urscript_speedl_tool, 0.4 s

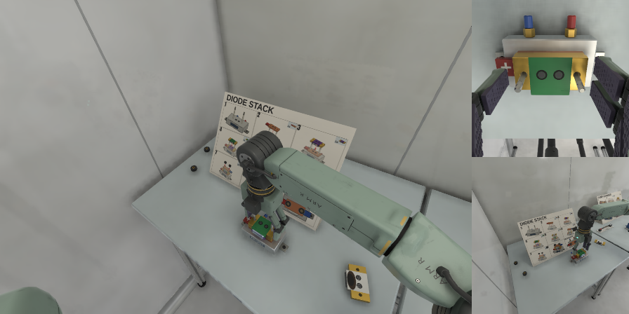R 13 540 326, 0 100 0, 78 0 -63, 86. Base. Camera 612, -8 67 73, 99 11 0

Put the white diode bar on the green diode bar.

speedl(in_tool([0.005, -0.001, -0.109, 0.00, 0.00, -0.42]), a=5)
rq_move(65)
set_base([0.000, 0.000, 0.000])
